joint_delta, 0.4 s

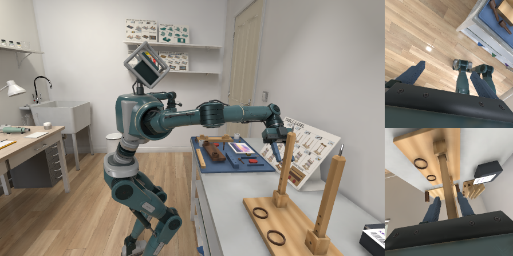R joints 127 64 -131 76 -116 106 -69, 429 -628 217, -24 -68 -70, 94 -34 0, 41. L joints 98 82 -88 128 97 -97 46, 329 332 135, 0 0 -100, 0 -100 0, 110. Torso joints 319. Base. Camera -180 -1063 514, 43 86 -28, 90 -44 3

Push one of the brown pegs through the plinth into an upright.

R510471517501518536506500 B500500500
